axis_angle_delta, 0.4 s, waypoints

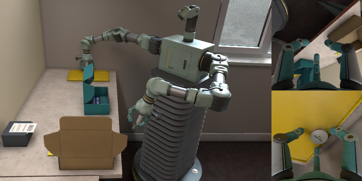R 150 -819 815, -3 -3 -100, -65 -76 4, 78, tips 0 -47 147, 41 23 147, -40 23 147. L 537 66 914, 20 -26 -94, 83 55 3, 50, tips 0 33 146, 29 -16 147, -29 -17 146. Base. Camera 1331 706 1627, -69 -57 -46, -67 74 8

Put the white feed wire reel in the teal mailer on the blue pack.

right position: -0.2 -0.2 -1.6; rotation: -0.83 -0.48 0.29 0.1; gripper: 7.0; thumb: 0.0 0.4 0.0; index: -0.4 -0.2 0.0; middle: 0.3 -0.2 0.0
left position: 0.0 0.0 0.0; rotation: -0.19 -0.31 0.93 0.5; gripper: 5.2; thumb: 0.0 0.1 0.1; index: 0.0 0.0 0.0; middle: 0.0 0.0 0.0
base: 0.0 0.0 0.0
